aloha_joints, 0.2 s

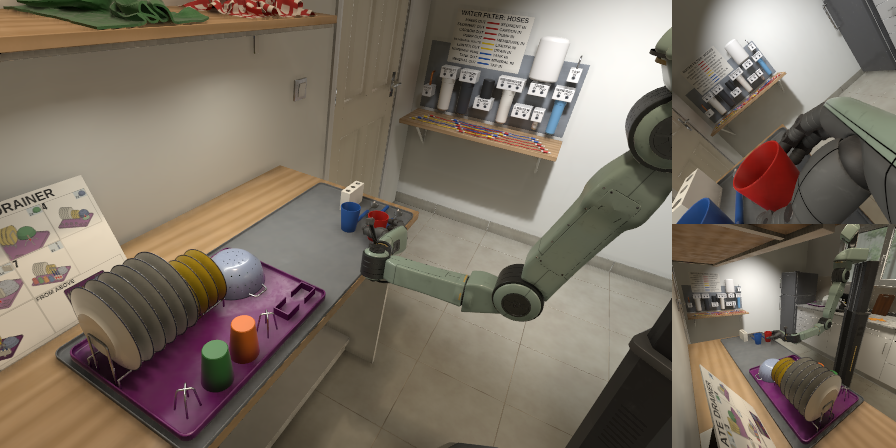R joints -35 10 74 102 78 -7, 659 108 53, 96 -10 -28, -11 -99 0, 69, tips 19 12 148, 31 100 150, 9 100 150, -14 49 79. Torso joints 696. Base. Camera -251 768 726, 75 -42 -52, -44 -90 9
[-0.606, 0.182, 1.293, 1.778, 1.361, -0.120, 0.60, 0.019, 0.012, 0.148, 0.031, 0.100, 0.150, 0.009, 0.100, 0.150, -0.014, 0.049, 0.079, 0.696, 0.000, 0.000, 0.000]

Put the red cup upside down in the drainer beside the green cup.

[-0.604, 0.181, 1.294, 1.779, 1.359, -0.122, 0.59, 0.020, 0.015, 0.148, 0.031, 0.098, 0.150, 0.009, 0.098, 0.150, -0.014, 0.049, 0.079, 0.696, 0.000, 0.000, 0.000]
